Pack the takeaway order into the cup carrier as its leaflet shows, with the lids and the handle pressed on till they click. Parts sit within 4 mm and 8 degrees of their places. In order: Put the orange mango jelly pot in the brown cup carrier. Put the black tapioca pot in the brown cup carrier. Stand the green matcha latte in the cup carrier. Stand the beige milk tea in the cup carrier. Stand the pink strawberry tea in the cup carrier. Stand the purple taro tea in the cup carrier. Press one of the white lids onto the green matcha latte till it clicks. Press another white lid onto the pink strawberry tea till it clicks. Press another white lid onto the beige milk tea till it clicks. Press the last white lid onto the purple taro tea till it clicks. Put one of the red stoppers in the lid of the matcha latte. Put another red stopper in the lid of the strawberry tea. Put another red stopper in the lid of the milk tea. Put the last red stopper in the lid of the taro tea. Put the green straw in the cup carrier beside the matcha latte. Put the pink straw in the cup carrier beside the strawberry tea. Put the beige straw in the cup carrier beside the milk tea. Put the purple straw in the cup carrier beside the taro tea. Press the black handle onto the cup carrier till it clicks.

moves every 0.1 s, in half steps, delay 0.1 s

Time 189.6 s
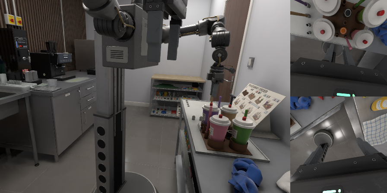C516 R509504333500600500460500408110e450422343 L598555467500600500485500401030e608456520

L543508602e510502604
L545508601500500500500e504502605
L545508601e497502597
L545510601
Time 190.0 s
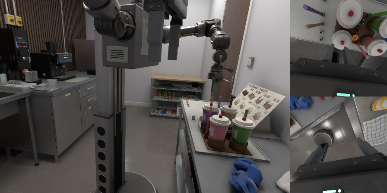C516 R509504333500600500460500408110e450422343 L608557488500600500485500401030e610456541

L543512597
L537512582
L529514566e490524566
L517516541e495528541
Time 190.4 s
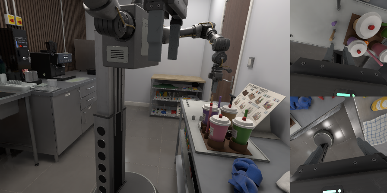C516 R510504333500600500460500408110e450422343 L616559508500600499485499401030e608458560

L508518519
L503512505
hold
hold
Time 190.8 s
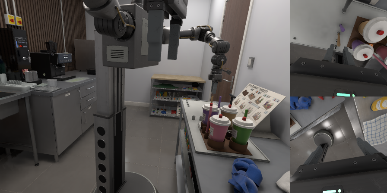C516 R510504333500600500460500408110e450421343 L619562514500600500485500401030e608462565

hold
L500500500
hold
hold
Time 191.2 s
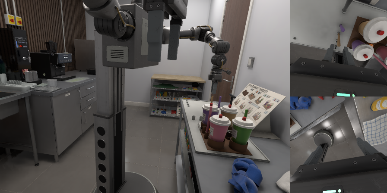C516 R509504333500600500460500408110e450421343 L619562514500600500485500401030e608462565

L500520500
L500540500
L500548500
L500544500
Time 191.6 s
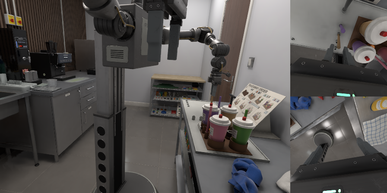C516 R509504333500600500460500408110e450421343 L619568513500600500485500401030e609466564

L500534500
L500522500500500500477
L500510500
hold
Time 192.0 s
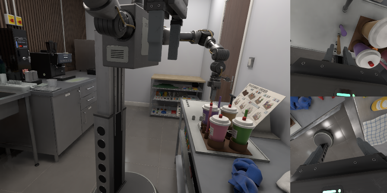C516 R510504333500600500460500408110e450421343 L619573513500600500485500401029e609469563

hold
L500500500
hold
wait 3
L500470500
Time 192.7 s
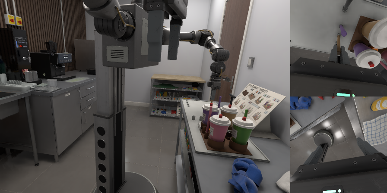C516 R509504333500600500460500408110e450421343 L619574513500600500485500401011e609470563

L501436497
L504408486e493438504
L506394474e493430490
L511390462e493430479
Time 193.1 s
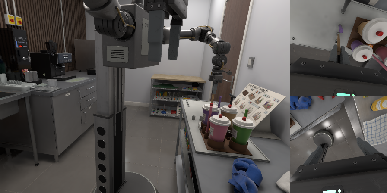C516 R510504333500600500460500408110e450421343 L620560512500600500485500401011e608463564

L517392450e494432467
L521398441e493434454
L522406436
L527418424
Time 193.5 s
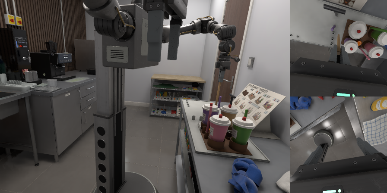C516 R509504333500600500460500408110e450421343 L623538501500600500485500401011e607449558

L530432411
L532454399e493466393
L536474393e488472380
L540496388e487494373
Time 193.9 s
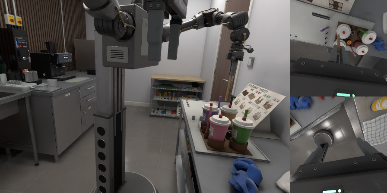C516 R509504333500600500460500408110e450421343 L629526483499600500485500401011e606440540

L539514391
L531548413
L521578441
L511602474
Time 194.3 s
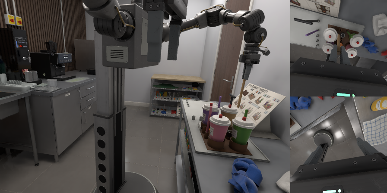C516 R509504332500600500460500408110e450421343 L636531462499600500485500401011e603443514

L505612493
L502604504
L500584504
L499558503
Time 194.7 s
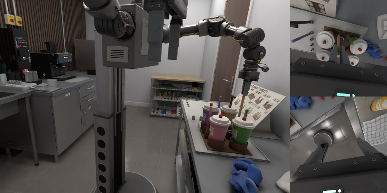C516 R510504333500600500460500408110e450421343 L637552460499600500485500401011e605458508

L498538501
L500518500
hold
hold
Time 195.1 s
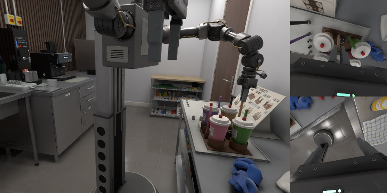C516 R509504332500600500460500408110e450421343 L637559460500600500485500401011e606464508

hold
hold
L500508500
L500518500
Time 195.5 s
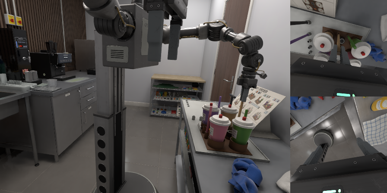C516 R509504333500600500460500408110e450421343 L637559460500600500485500401011e606464508

L500524500
L500522500
L500526500
L500532500
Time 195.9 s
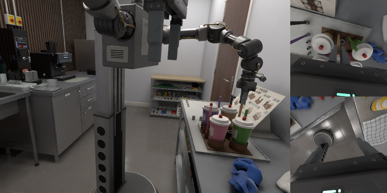C516 R510504333500600500460500408110e450421343 L637564460500600500485500401011e606467507

L500536500
L498536501
L498530501499500498500
L500520500
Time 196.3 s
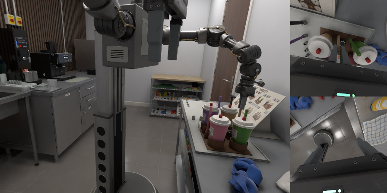C516 R510504333500600500460500408110e450421343 L637571460500600500485500401011e606472506

L501510502
hold
L500500500
hold
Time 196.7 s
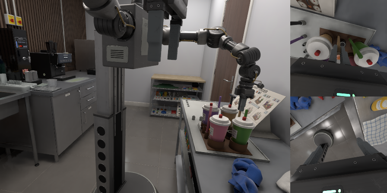C516 R509504333500600500460500408110e450421343 L637573460500600500485500401011e606474506

hold
L500500500500500500519
hold
hold
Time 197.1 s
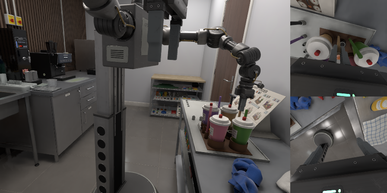C516 R509504333500600500460500408110e450421343 L637573460500600500485500401015e606474506

hold
hold
hold
L500486500
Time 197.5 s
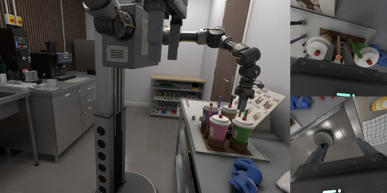C516 R509504333500600500460500408110e450421343 L637573460500600500485500401030e606474506

L500462500
L500434504
L499416514
L496424539
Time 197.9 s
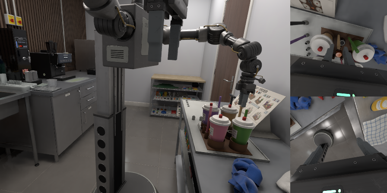C516 R510504333500600500460500408110e450421343 L637564461500600500485500401030e606469508

L491454573
L491484598
L491500607
L490508608
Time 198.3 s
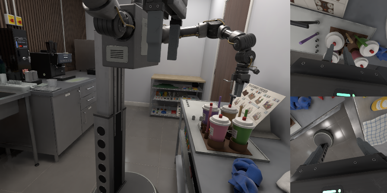C516 R509504332500600500460500408110e450421343 L636555476501600500485500401030e609459523

L489510606
L488510601501500502500e499494591
L487512598e494494587
L490512587
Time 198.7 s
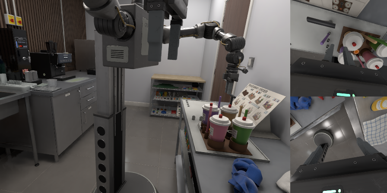C516 R510504333500600500460500408110e450421343 L633557497500600500485500401030e611458544

L492514574
L494518553e494520553
L496520527e498526530
L498516510e500522513
